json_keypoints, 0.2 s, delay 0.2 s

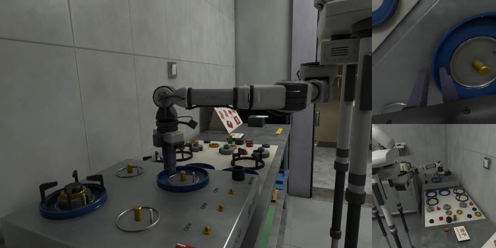R 667 490 108, 1 1 -100, -87 50 -1, 21. Base. Camera 306 1103 372, 43 -89 -18, -90 -43 -5
{"arm": {"points": [665.9, 489.3, 228.1, 684.6, 479.8, 108.2, 649.4, 500.1, 108.0]}, "base": [0.0, 0.0, 0.000]}

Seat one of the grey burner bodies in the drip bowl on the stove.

{"arm": {"points": [664.9, 485.1, 248.9, 683.6, 475.7, 129.0, 648.4, 495.9, 128.8]}, "base": [-0.2, 0.0, 0.000]}
